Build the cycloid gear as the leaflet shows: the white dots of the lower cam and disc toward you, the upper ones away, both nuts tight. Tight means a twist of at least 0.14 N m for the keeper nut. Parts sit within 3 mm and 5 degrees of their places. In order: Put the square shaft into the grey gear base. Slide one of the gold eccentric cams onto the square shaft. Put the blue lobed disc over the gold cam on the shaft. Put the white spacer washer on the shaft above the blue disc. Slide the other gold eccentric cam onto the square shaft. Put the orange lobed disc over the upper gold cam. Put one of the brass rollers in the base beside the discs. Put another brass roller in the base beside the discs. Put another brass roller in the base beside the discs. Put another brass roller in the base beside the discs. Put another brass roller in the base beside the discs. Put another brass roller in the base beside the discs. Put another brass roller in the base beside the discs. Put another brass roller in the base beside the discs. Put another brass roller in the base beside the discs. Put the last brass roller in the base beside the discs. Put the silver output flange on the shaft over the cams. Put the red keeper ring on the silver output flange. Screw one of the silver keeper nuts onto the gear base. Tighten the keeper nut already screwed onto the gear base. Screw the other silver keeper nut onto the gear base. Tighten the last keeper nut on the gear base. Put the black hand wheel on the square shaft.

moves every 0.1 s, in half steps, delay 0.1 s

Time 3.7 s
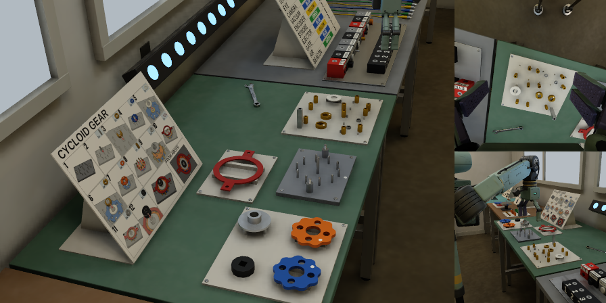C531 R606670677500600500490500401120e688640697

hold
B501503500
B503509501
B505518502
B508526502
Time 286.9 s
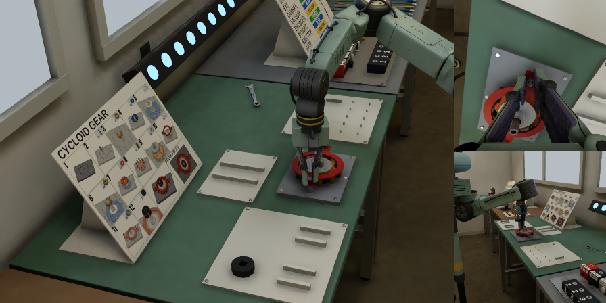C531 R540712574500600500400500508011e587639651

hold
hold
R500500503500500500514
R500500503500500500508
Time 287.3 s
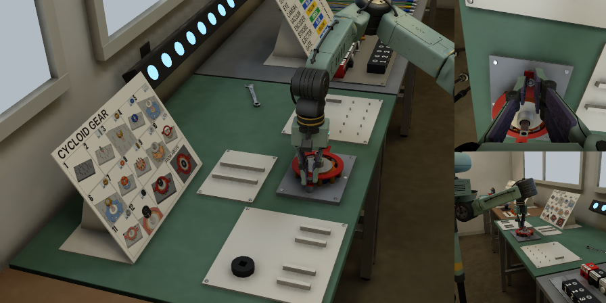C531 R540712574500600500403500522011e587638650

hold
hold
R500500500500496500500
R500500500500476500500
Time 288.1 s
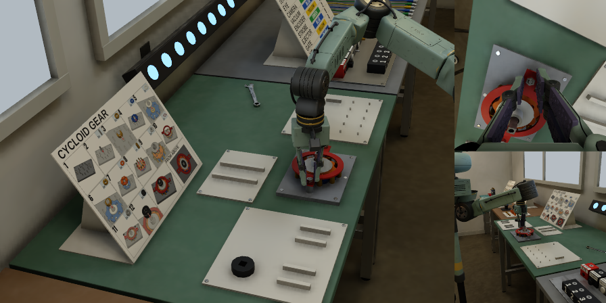C531 R540712574500600500401500488019e587641651

R500500500500392500500
R500500500500396500500e495524504
R500500500500396500500
R500500500500396500500e495526504
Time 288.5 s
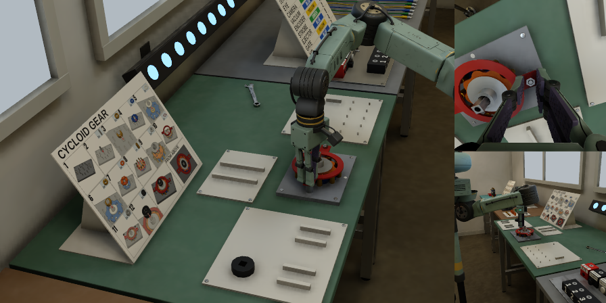C531 R540712574500600500439500421019e586647652

R500500500500394500500
R500500500500394500500e496518501
R500502500500394500500
R500500500500396500500
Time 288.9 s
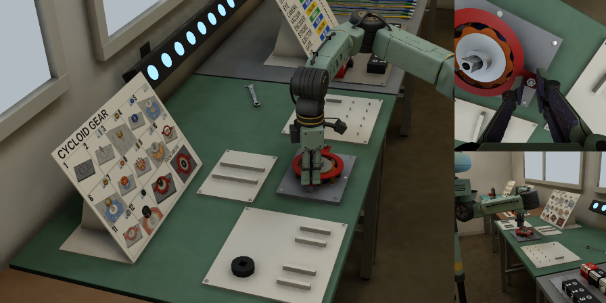C531 R540712574500600500515500401019e585653653

R500500500500396500500e496516498
R500500500500392500500
R502500499500394500500e496516498
R500500500500392500500
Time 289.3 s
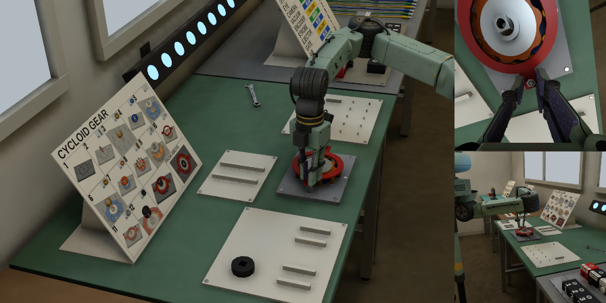C531 R540712574500600500581500441019e584657653

R500500500500392500500e497514500
R500500500500396500500
R500500500501396502500e497516500
R499502498500396500500
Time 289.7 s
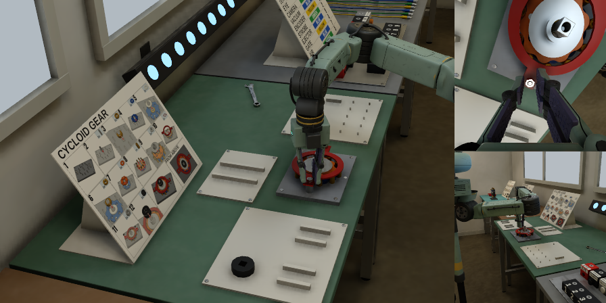C531 R540712574501600500598499519019e583661653

R500502500500394500500e497512497
R500500500500394500500
R500498500500394500500e497508497
R500500500500394500500
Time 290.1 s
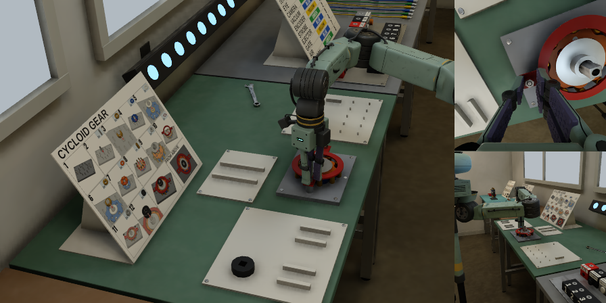C531 R540712574500600500555500583019e583664653

R501502502500396500500e499508498
R500500500500416500500
R500500500500440500500e503490503
R500500500500466500500
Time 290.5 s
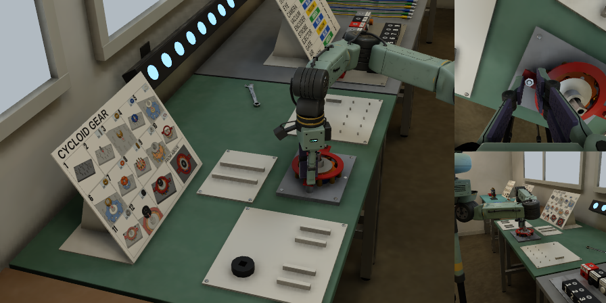C531 R540712574500600500485500599019e582666653

hold
hold
R500500500500502500489
hold
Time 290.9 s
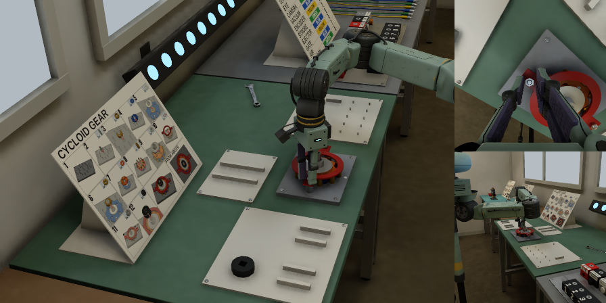C531 R540712574500600500470500595019e583665653

hold
hold
hold
hold
